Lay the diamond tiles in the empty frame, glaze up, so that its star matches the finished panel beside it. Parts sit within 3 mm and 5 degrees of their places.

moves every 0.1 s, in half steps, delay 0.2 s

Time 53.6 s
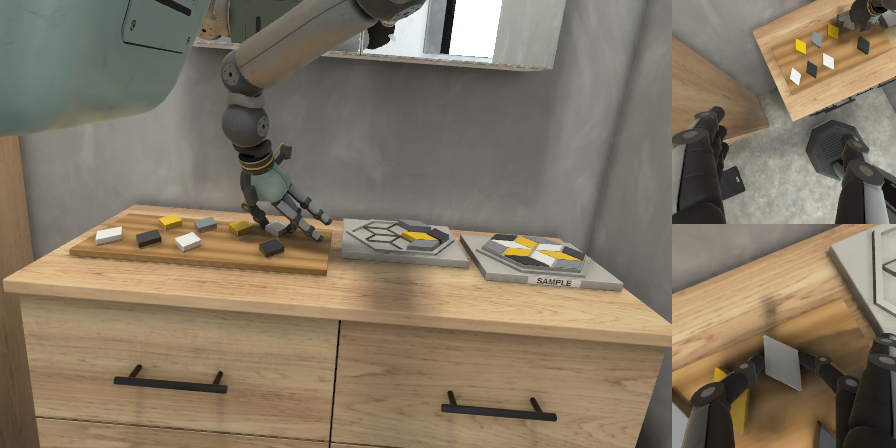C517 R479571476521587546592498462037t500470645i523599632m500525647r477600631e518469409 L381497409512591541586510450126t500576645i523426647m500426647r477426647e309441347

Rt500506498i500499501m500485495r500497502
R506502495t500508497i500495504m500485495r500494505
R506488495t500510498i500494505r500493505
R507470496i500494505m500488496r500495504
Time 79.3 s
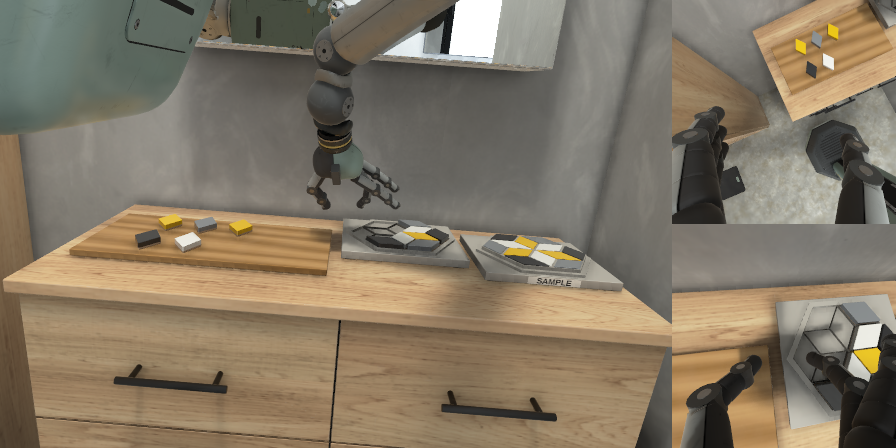C517 R506559478512585551599488497051t500465645i523602629m500533647r477602629e546457401 L381497409512591541586511450126t500576645i523426647m500426647r477426647e309441346

R403504488496464507500
R405506488496466505500
R407510489494464505500
R413512491494464505500
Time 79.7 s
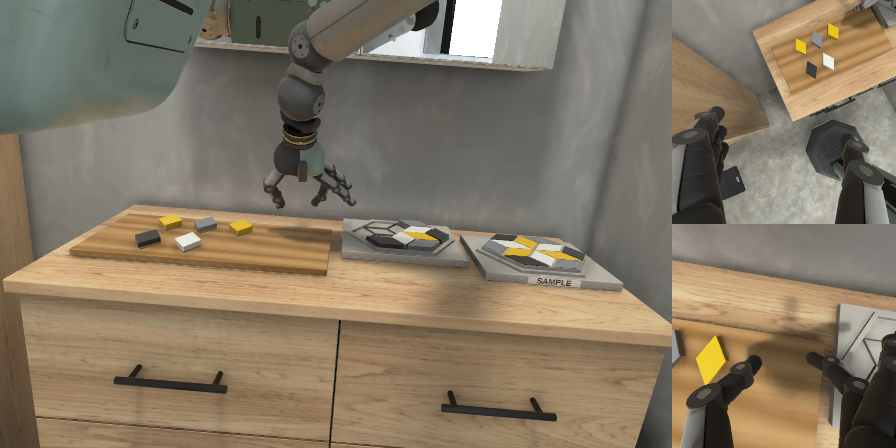C517 R484559476495587549597492524051t500465645i523602629m500533647r477602629e539458404 L381497409512591540586511450126t500576645i523426647m500426647r477426647e309441346

R430512491494468505500
R448514493494476505500
R468510495497484503500
R487504496
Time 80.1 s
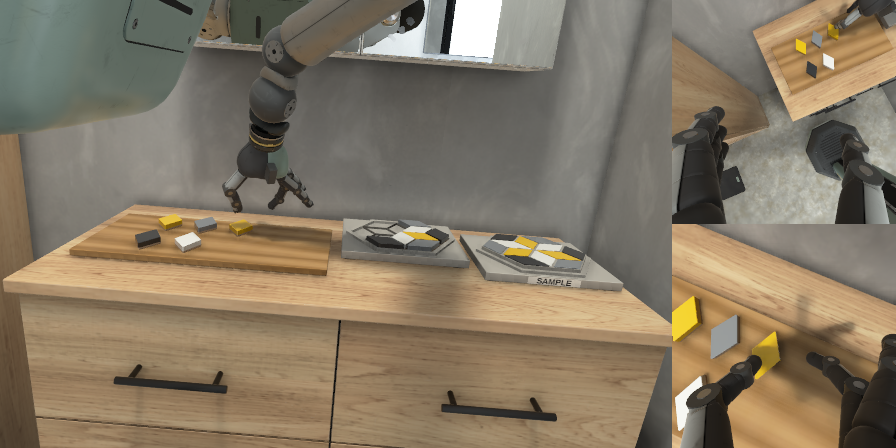C517 R465562475481589542588497548051t500465645i523602629m500533647r477602629e532460406 L381497409512591540586510450126t500576645i523426647m500426647r477426647e309441346

hold
hold
hold
hold
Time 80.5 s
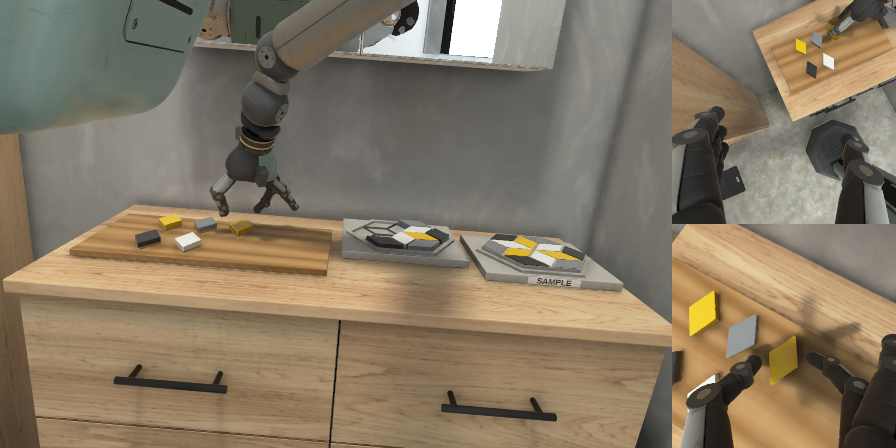C517 R462564474478589540586498552051t500465645i523602629m500533647r477602629e531461407 L381497409512591541586511450126t500576645i523426647m500426647r477426647e309441346

hold
R504498499
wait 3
R501512496
R502526494502502501500
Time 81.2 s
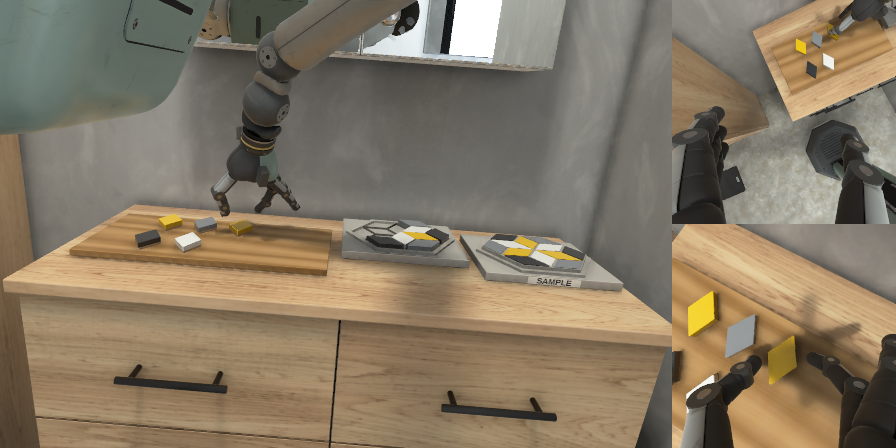C517 R462564474478589540586498552051t500465645i523602629m500533647r477602629e531461407 L381497409512591540586510450126t500576645i523426647m500426647r477426647e309441346

R501532496
R501528496t500502500m500498500e482516505
R501520496m500496499e489510503
R501510498t500506499i500496503m500491498r500497503
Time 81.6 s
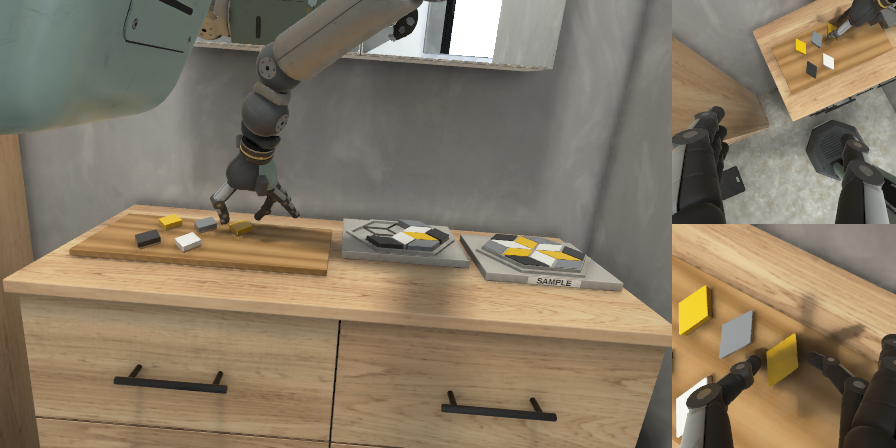C517 R462569474478589541586498551051t500465645i523602629m500533647r477602629e530464407 L381497409512591540586510450126t500576645i523426647m500426647r477426647e309442346

R502504499t500501500i500501500m500499500r500501500
Rt500501500
hold
Rt500501500m500499500
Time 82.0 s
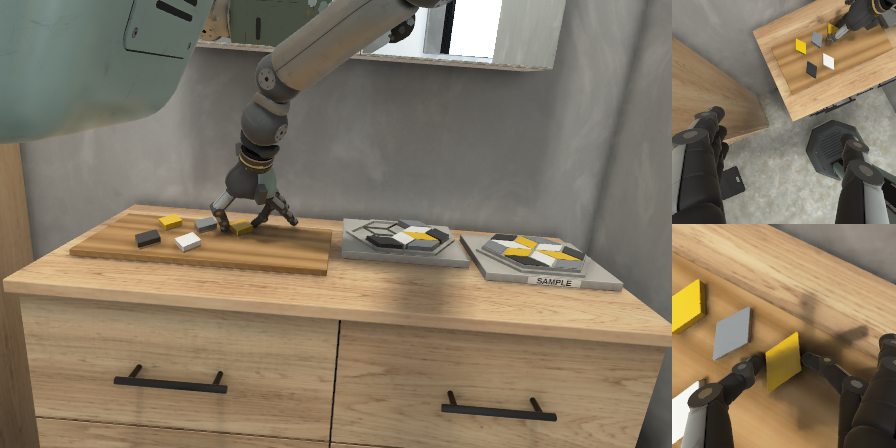C517 R462571474478588541586498551043t500467644i523601630m500528646r477602630e529465407 L381497409512591541586511450126t500576645i523426647m500426647r477426647e309442346

Rt500505500m500494500
Rt500508500m500491500
Rt500511500m500489500
Rt500511500m500495500
Rt500501500i500499501m500496499r500501499
